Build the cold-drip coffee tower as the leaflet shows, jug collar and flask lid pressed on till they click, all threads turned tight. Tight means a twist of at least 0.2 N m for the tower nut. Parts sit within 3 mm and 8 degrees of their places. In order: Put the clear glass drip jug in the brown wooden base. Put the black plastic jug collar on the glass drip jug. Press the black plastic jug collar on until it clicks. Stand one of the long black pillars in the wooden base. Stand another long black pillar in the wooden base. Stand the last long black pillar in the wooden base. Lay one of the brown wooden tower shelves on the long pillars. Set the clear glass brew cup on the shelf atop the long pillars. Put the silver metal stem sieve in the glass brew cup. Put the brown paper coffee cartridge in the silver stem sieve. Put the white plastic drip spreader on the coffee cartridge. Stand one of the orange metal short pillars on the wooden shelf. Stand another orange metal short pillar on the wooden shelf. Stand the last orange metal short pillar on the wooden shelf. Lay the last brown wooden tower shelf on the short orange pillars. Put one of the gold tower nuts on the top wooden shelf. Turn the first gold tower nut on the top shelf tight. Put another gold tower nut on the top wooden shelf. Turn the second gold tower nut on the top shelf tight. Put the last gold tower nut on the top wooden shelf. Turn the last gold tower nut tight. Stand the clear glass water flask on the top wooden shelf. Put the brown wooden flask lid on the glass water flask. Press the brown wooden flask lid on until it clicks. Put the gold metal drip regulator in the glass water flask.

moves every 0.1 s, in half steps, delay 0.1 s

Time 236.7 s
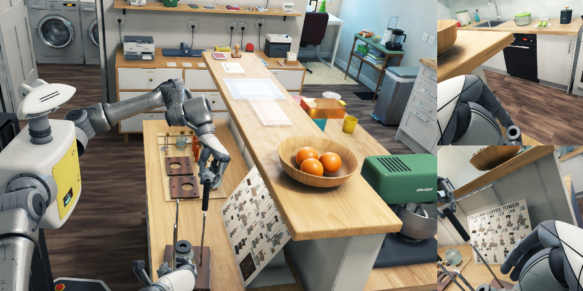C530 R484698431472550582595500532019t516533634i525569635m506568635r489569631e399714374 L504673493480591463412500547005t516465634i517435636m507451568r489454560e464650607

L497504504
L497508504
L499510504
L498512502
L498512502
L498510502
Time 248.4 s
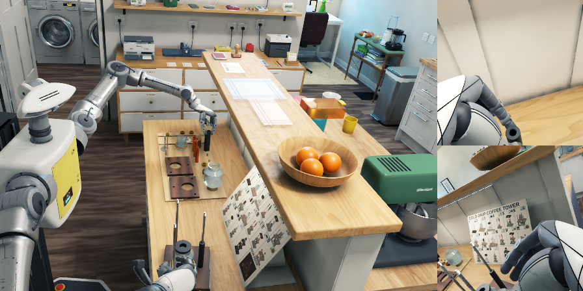C530 R484698431472550582595500532019t516533634i525569635m506568635r489569631e399714375 L503729679511591459404500474006t516466634i518435635m507453573r489456565e391662673

L488442405t501488496m500500497r500499497
L487446401498504500500t501488497m500500497
L487450399498504500500
L487452397500506500500t501488497m500499498r500499499
L487456397t501487497
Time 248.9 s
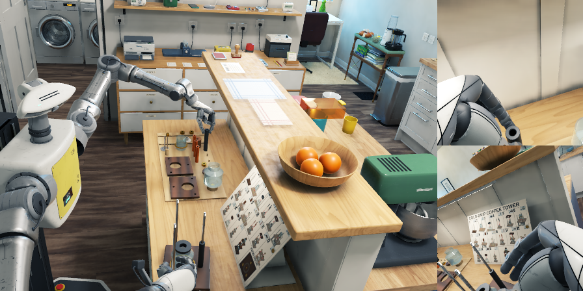C530 R484698431472550582595500532019t516533634i525569635m506568635r489569631e399714375 L500715654510591459403500476006t516466634i517435635m507453569r489455561e383655673

L487456397498506500500t501487496r500498499
L487458397t501488496
L487460397498506500500t501488496
L486460395498506500500t501488496
L486462395498506502500t501488497
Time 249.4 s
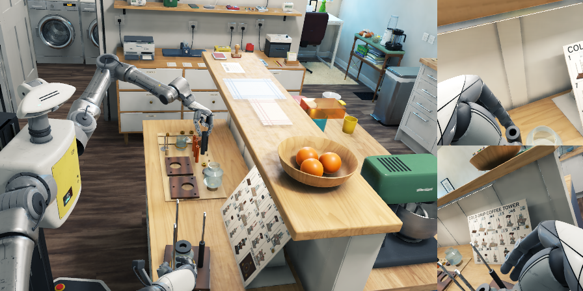C530 R484698431472550582595500532019t516533634i525569635m506568635r489569631e399714375 L497704627508591459402500481006t516465634i517435635m507452568r489453560e383653672

L487462397500506502500t501488497
L487462397500508500500t501488497e547506495
L486464395498508500500t501488496
L486464393498508500500t501488496
L486466395500508500500t501488496
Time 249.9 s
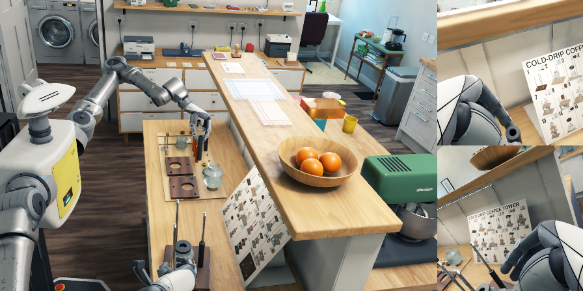C530 R484698431472550582595500532019t516533634i525569635m506568635r489569631e399714375 L494695598506591458401500486006t516465634i517435635m507452568r489453560e393655671

L487466397500506500500t501488497
L486466395498506500500t501488497
L486466393498508500500t501488497
L486468395500508500500t501488496
L486468395500508500500t501488496e595492446
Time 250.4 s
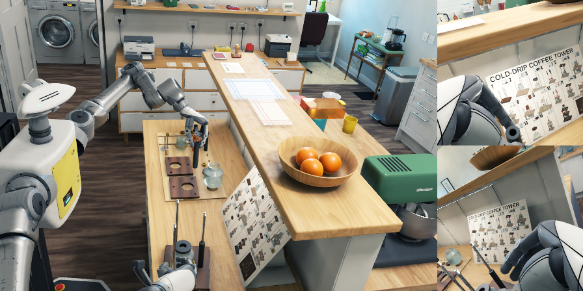C530 R484698431472550582595500532019t516533634i525569635m506568635r489569631e399714375 L491686570504591458400500492006t516466634i517435635m507452568r489453560e414657666

L486468393498506500500t501488496e590486443
L486470393498506500500t501488497
L486472395500506500500t501488497
L486472395500506500500t501488497
L486472395498506500500t501488497
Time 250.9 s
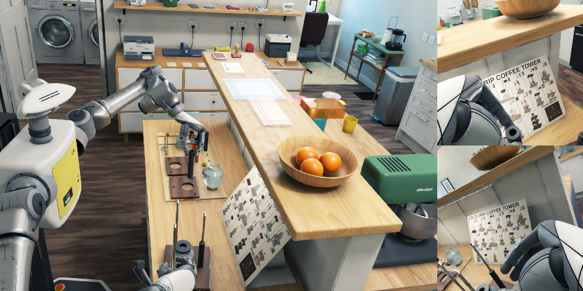C530 R484698431472550582595500532019t516533634i525569635m506568635r489569631e399714375 L488679541501591458400500497006t516465634i517435635m507452568r489453560e438654650

L486474395498506500500t501488496e566476409
L485474397t501488496e559472404
L484474394500504500500t501488496e554472399
L484478394500504500500t501488497e548476398
L486480393498504498500t501488497e540478395
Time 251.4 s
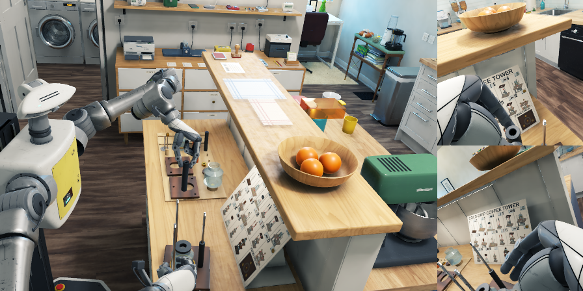C530 R484698431472550582595500532019t516533634i525569635m506568635r489569631e399714375 L485672513498591458400499502006t516465634i517435635m507452568r489453560e455647625

L486484395498504498500t501488497e532480396
L484488394t501488497
L485494399498504500500t501488496
L488504409t501488496
L492514436t501488496
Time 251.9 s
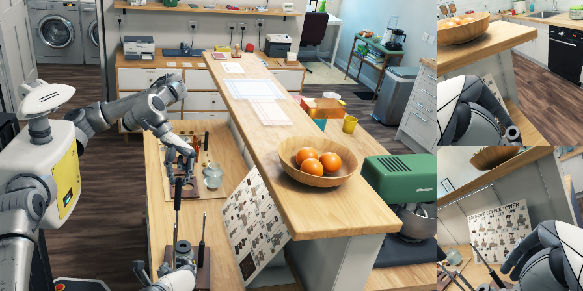C530 R484698431472550582595500532019t516533634i525569635m506568635r489569631e399714375 L482670484497591459400499505006t516465634i517435635m507452568r489453560e463641597

L493520465t501488497
L496514489t501488497
Lt501488497
L499498504498502500500t501488496
Lt501488496
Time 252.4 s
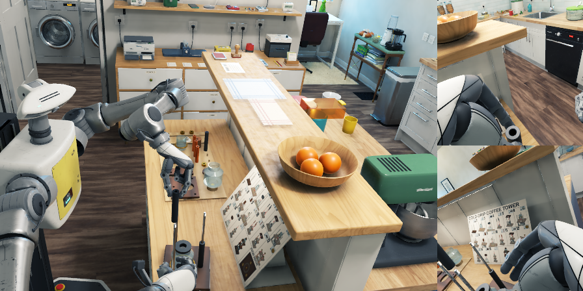C530 R484698431472550582595500532019t516533634i525569635m506568635r489569631e399714374 L481673477497591458400500505006t516465634i517435635m507452568r489453560e465642588

L498498502t501488496
Lt501488497
Lt500488497
L497498506t500488497
L497498508t501488496
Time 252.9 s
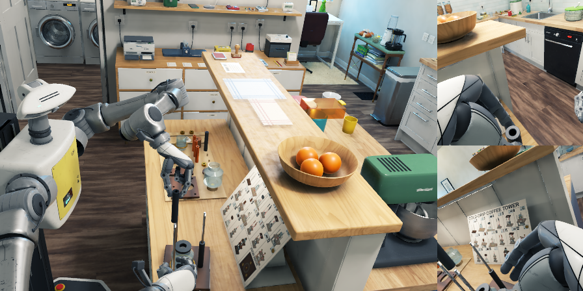C530 R484698431472550582595500532019t516533634i525569635m506568635r489569631e399714374 L481673477497590458400500506006t516465634i517435635m507452568r489453560e465643588

Lt501488496
Lt501488496
Lt500488497
Lt500488497
L498500502500500498500t500488497
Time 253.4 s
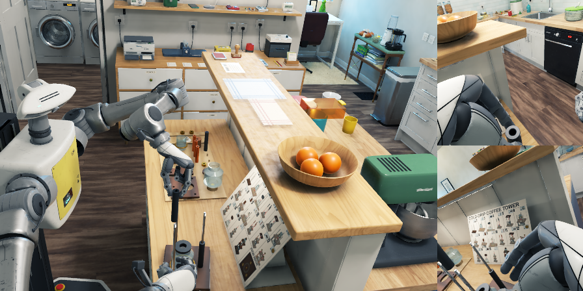C530 R484698431472550582595500532019t516533634i525569635m506568635r489569631e399714374 L481673477497590457400500506006t516465634i517435635m507452568r489453560e465643589

L498506502t500488496
L496510501501500496500t500488496
L495512503t500488496
L497512504t500488497
L498510502t500488497
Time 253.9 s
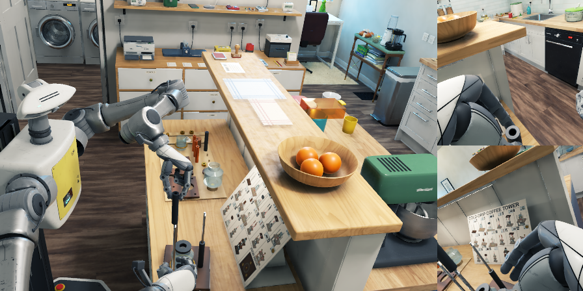C530 R484698431472550582595500532019t516533634i525569635m506568635r489569631e399714375 L481676477499591458400502506006t516465634i517435635m507452568r489453560e466644589

L498508502t500488497
Lt500488496
Lt500488496
Lt500488496
Lt500488497
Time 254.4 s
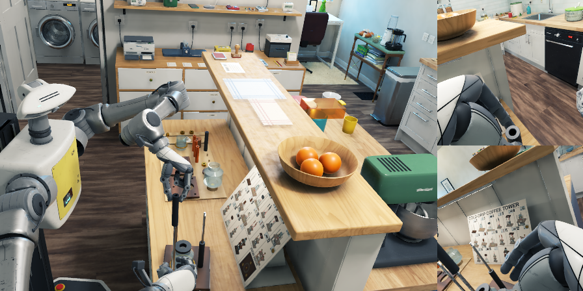C530 R484698431472550582595500532019t516533634i525569635m506568635r489569631e399714374 L481677477499591458400502506006t516465634i517435635m507452568r489453560e466645589

L497500504t500488497
L498504502500500502500t500488497
L498510502t500488496
L498516502t500488496
L497514504t500488496e502506498
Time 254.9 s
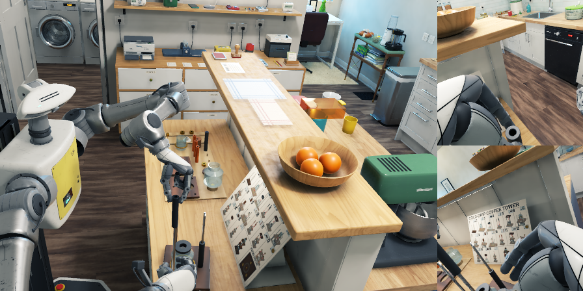C530 R484698431472550582595500532019t516533634i525569635m506568635r489569631e399714374 L481679477498591458400501506006t516465634i517435635m507452568r489453560e466646589

L497506504500500500500t500488497
Lt500488497
L498504502t500488497
Lt500488497
L500500502t500488497
L500492502t500488497
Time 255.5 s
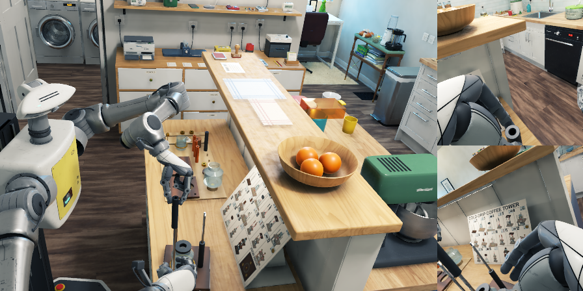C530 R484698431472550582595500532019t516533634i525569635m506568635r489569631e399714375 L481680477498591458400501506006t516465634i517435635m507452568r489453560e467646589

L500488502t500488496
Lt500487496
L498498502t500487496
L498508502t500488497
L497512504t500488496
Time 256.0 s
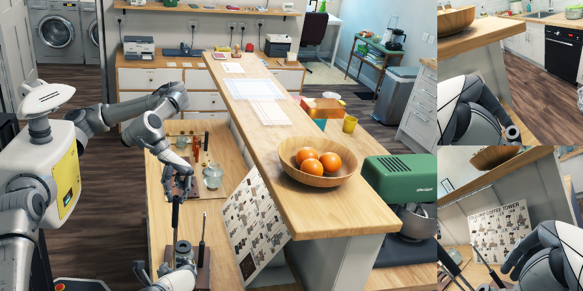C530 R484698431472550582595500532019t516533634i525569635m506568635r489569631e399714374 L482679477498591458400500506006t516465634i517435635m507452568r489453560e466646589

Lt500488496
Lt500487496
L496498501t500488497
Lt500488497
Lt500488497
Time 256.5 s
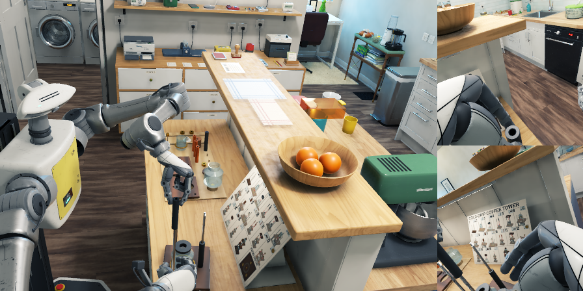C530 R484698431472550582595500532019t516533634i525569635m506568635r489569631e399714374 L482681477498591458400500506006t516465634i517435635m507452568r489453560e467647589

L498500502t500487496
L496518501500500498500t500487496
L493540503t500487496
L495564503500500498500t500488496
L498580502t500488496e515550496
L498590502t500488496e515556496
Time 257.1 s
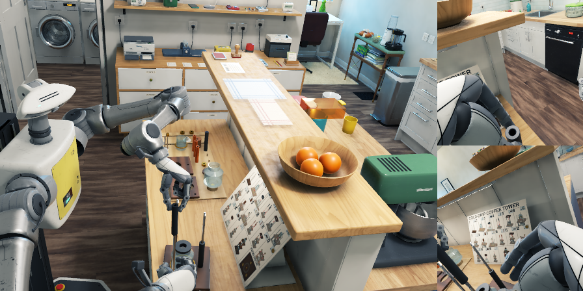C530 R484698431472550582595500532019t516533634i525569635m506568635r489569631e399714374 L481689477499591458400502506006t516465634i517435635m507452568r489453560e468652588

L497588504t500488497e514560498
L497588504t500488497e513564496
L498588502t500488497e511566494
L498590502t500488496e509564495
L498588502t500487496
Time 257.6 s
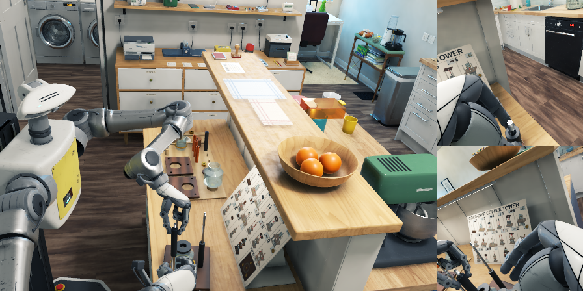C530 R484698431472550582595500532019t516533634i525569635m506568635r489569631e399714374 L481713477499591459400502506006t516465634i517435635m507452568r489453560e472667588

L497586504t500488496
L497584504t500488497
L496570501t500488497e501552494
L498550502t500488497
L498526502t500488496
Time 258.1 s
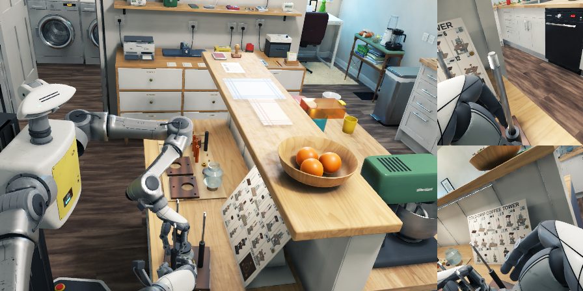C530 R484698431472550582595500532019t516533634i525569635m506568635r489569631e399715374 L481735477499591458400502506006t516465634i517435635m507452568r489453560e473683587

Lt500488496
Lt500488496
Lt500488496
Lt500490497i502509497
Lt500496499i501504499
